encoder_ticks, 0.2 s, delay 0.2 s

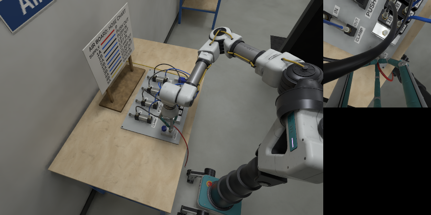R joints 75 47 -97 126 73 -83 -98, 439 -138 948, -3 0 -100, -100 2 3, 3, tips 0 -6 199, 7 6 200, -8 5 200. Torso joints 485. Base. Camera 330 331 1841, 18 -53 -83, -95 -31 -1
2906,2587,950,3484,2879,1106,931,3,0,-6,199,7,6,200,-8,5,200,485,0,0,2048

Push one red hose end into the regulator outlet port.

2898,2580,927,3466,2862,1127,926,0,0,0,197,-3,-1,196,3,-2,196,484,0,0,2048
